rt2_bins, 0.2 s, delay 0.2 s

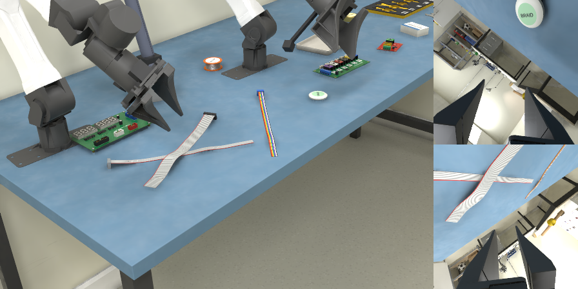R 321 -176 104, 60 42 -68, -9 88 46, 36. L 347 302 109, 89 -20 -42, -2 88 -47, 75. Camera 1094 -711 563, -67 56 -49, 66 75 -6

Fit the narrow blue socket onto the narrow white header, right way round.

0 118 163 126 129 160 125 133 128 128 128 128 128 128 0
